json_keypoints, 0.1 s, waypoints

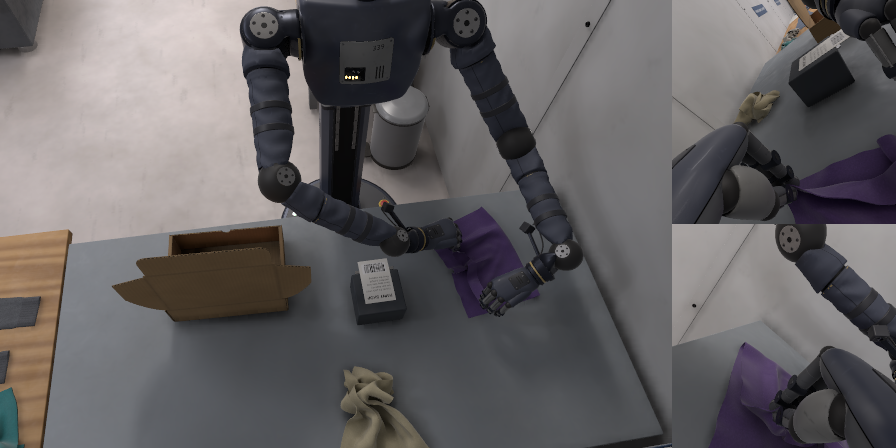R 426 199 49, -10 44 -89, -20 87 45, 0, tips 13 44 124, 21 50 125, 1 50 126, -13 47 122, -27 49 110. L 613 248 51, 9 -27 -96, -28 92 -29, 0, tips 14 -42 124, 21 -49 125, 4 -50 126, -13 -47 122, -27 -49 109. Base. Camera 986 -212 1196, -49 9 -87, 14 99 3
{"right": {"points": [438.1, 145.7, 155.8, 427.7, 189.9, 44.3, 423.7, 207.3, 53.4], "thumb": [13.1, 44.2, 123.7], "index": [20.7, 49.7, 125.4], "middle": [1.3, 50.3, 126.2], "ring": [-12.7, 46.8, 122.0], "little": [-27.1, 49.0, 109.6]}, "left": {"points": [602.5, 281.3, 166.4, 610.1, 257.6, 48.6, 615.7, 239.3, 54.4], "thumb": [13.6, -41.5, 124.5], "index": [21.4, -49.1, 125.3], "middle": [4.2, -49.7, 125.9], "ring": [-12.6, -47.1, 121.7], "little": [-27.1, -48.8, 108.7]}, "base": [0.0, 0.0, 0.000]}

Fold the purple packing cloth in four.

{"right": {"points": [410.4, 158.0, 204.8, 399.4, 203.8, 94.0, 395.4, 221.6, 103.7], "thumb": [19.2, 75.9, 106.5], "index": [18.4, 30.9, 116.9], "middle": [4.9, 39.5, 120.3], "little": [-27.0, 48.9, 109.6]}, "left": {"points": [606.6, 296.2, 217.8, 612.8, 277.5, 99.0, 618.5, 259.0, 103.9], "thumb": [19.9, -76.0, 106.3], "index": [18.7, -29.7, 115.5], "middle": [5.0, -38.8, 120.1], "ring": [-12.6, -47.5, 121.7], "little": [-27.1, -48.7, 108.8]}}
